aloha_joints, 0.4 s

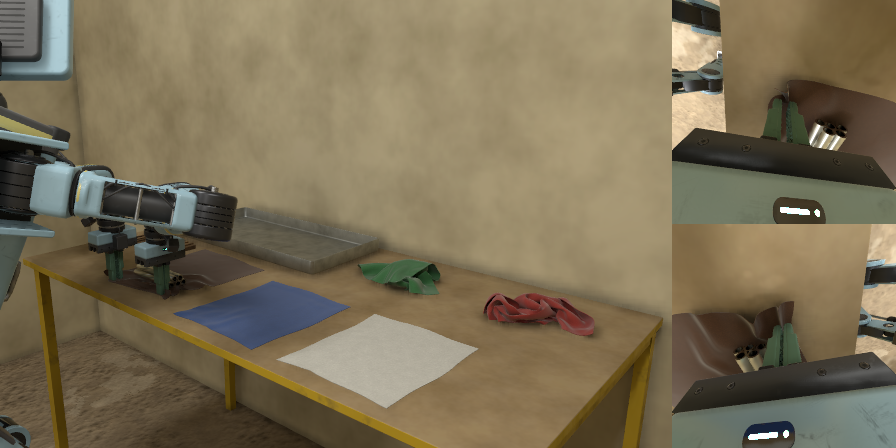R joints 101 38 -94 118 73 -84 -9, 406 -137 813, 0 0 -100, -100 -1 0, 2. L joints 102 22 -95 113 73 -85 4, 383 40 813, -1 -1 -100, 100 2 -1, 9. Torso joints 406. Base. Camera -407 -1411 1366, 73 64 -26, 66 -75 1
[1.775, 0.380, -1.663, 1.980, 1.279, -1.491, 0.073, 0.08, 1.768, 0.669, -1.640, 2.066, 1.274, -1.462, -0.163, 0.02, 0.406, 0.000, 0.000, 0.000]

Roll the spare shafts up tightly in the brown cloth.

[1.786, 0.382, -1.653, 1.983, 1.293, -1.502, 0.071, 0.06, 1.775, 0.670, -1.634, 2.072, 1.281, -1.471, -0.160, 0.00, 0.406, 0.000, 0.000, 0.000]
